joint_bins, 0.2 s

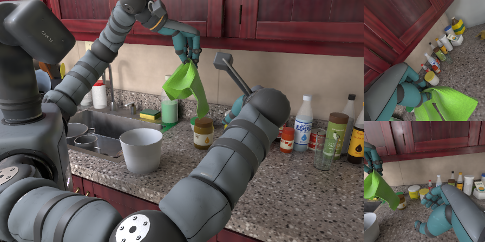R joints 105 53 -82 88 -43 48 -170, 491 -64 1235, -15 76 -64, 85 43 31, 40, tips 15 19 124, 21 74 125, 4 74 125, -12 75 122, -28 77 109. L joints 132 35 -77 94 78 -104 63, 456 130 1316, 26 5 -97, -95 -16 -26, 0, tips 15 -36 126, 23 -50 126, 4 -51 127, -13 -48 122, -27 -49 109. Torso joints 740. Camera 207 -602 1448, 27 89 -36, 96 -29 0

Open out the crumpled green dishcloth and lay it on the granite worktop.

131 132 125 137 122 119 137 105 128 128 128 128 128 128 128 128 128 128 128 128 128 128 128 128 126 127 127 127 126 131 0 128 128 128 128 128 128 128 128 128 128 128 128 128 128 128 128
